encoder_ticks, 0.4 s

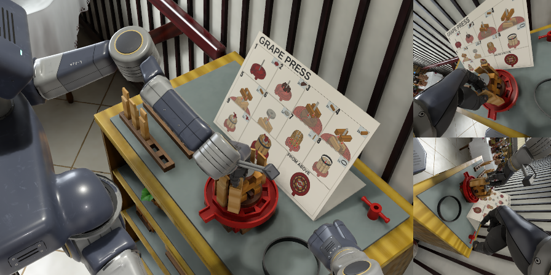R joints 87 84 -71 73 124 -87 -115, 466 -459 238, 57 1 -82, -3 100 0, 29, tips 15 16 125, 15 77 125, 6 43 74, -10 41 66, -21 39 60. L joints -32 102 -105 57 77 -104 120, 438 -176 192, -1 0 -100, -81 -59 0, 2, tips 15 -39 124, 24 -56 125, 7 -56 125, -10 -43 56, -22 -42 51. Torso joints 600. Base. Camera -27 -725 1143, 38 55 -75, 82 -57 0
3033,3003,1238,2874,3455,1064,739,29,15,16,125,15,77,125,6,43,74,-10,41,66,-21,39,60,1680,3208,851,2696,2924,865,3416,2,15,-39,124,24,-56,125,7,-56,125,-10,-43,56,-22,-42,51,600,0,0,2048

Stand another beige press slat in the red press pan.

3033,3003,1238,2873,3455,1063,739,29,15,17,125,15,76,125,6,44,74,-10,41,65,-21,38,60,1676,3207,841,2706,2911,864,3426,0,19,-66,112,21,-42,119,5,-44,118,-11,-43,56,-22,-42,51,600,0,0,2048
